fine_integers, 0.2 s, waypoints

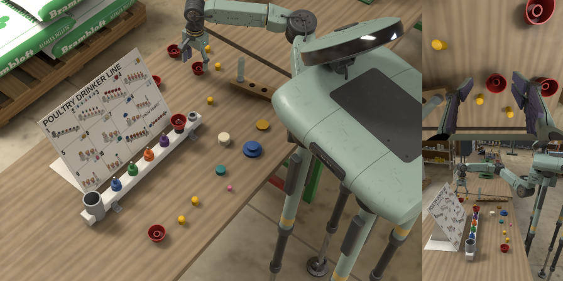R 766 43 78, 0 0 -100, 97 26 0, 76. Base. Camera -474 857 1528, 50 -35 -79, -58 -81 0
76554,4293,7752,19104,24939,22,7628,0,0,0

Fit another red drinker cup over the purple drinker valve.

77218,3329,6152,19085,24919,11,7630,-2,2,1
